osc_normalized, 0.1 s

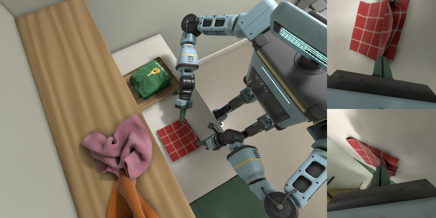R 443 -114 44, 42 69 -60, -75 -11 -65, 2. L 415 49 46, 51 -24 -83, -86 -13 -49, 2. Base. Camera 670 116 1044, -15 -31 -94, -91 42 0

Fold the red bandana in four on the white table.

[-0.020, 0.001, -0.014, 0.000, 0.000, 0.000, 1.00, -0.018, 0.003, -0.015, 0.000, 0.000, 0.000, 1.00, 0.000, 0.000, 0.000]
